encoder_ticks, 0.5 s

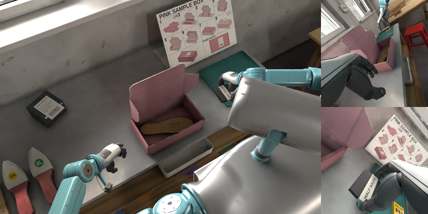R joints 58 68 -66 128 37 -71 68, 462 -286 898, 0 0 -100, 100 -8 0, 74, tips 15 2 125, 21 91 126, 4 91 126. L joints 62 87 -71 124 109 -36 -34, 389 267 935, 2 -19 -98, -56 81 -17, 40, tips 15 -19 124, 21 -74 125, 4 -75 125. Torso joints 294. Base. Camera -69 365 1931, 49 -29 -82, -51 -86 0
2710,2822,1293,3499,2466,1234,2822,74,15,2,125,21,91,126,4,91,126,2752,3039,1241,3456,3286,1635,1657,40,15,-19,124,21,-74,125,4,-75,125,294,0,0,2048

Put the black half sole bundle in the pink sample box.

2766,2513,1229,3481,2375,971,2955,59,16,21,125,20,77,126,4,86,125,2752,3040,1240,3457,3287,1636,1656,40,15,-19,124,21,-75,125,4,-75,125,294,0,0,2048
